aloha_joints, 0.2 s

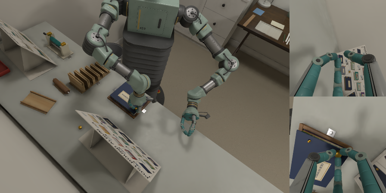R joints 93 9 -113 84 -108 81 -94, 514 -7 51, 0 -1 -100, 81 -58 0, 13, tips 0 -13 146, 14 6 146, -12 8 146. L joints 55 54 -93 98 117 52 120, 643 285 89, 98 -17 -8, 11 16 98, 12, tips 0 27 147, 8 -4 147, -5 -3 145. Torso joints 361. Base. Camera 1060 -15 968, -57 4 -82, -10 99 12
[0.961, 0.949, -1.617, 1.718, 2.042, 0.915, 2.095, 0.08, 0.000, 0.027, 0.147, 0.008, -0.004, 0.147, -0.005, -0.003, 0.145, 1.620, 0.157, -1.971, 1.463, -1.883, 1.407, -1.640, 0.09, 0.000, -0.013, 0.146, 0.014, 0.006, 0.146, -0.012, 0.008, 0.146, 0.361, 0.000, 0.000, 0.000]

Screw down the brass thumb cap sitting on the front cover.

[0.961, 0.949, -1.617, 1.718, 2.042, 0.916, 2.096, 0.07, 0.000, 0.027, 0.147, 0.007, -0.004, 0.147, -0.004, -0.002, 0.144, 1.600, 0.163, -1.937, 1.459, -1.917, 1.444, -1.308, 0.00, 0.000, -0.006, 0.143, 0.002, 0.003, 0.141, -0.003, 0.001, 0.141, 0.361, 0.000, 0.000, 0.000]
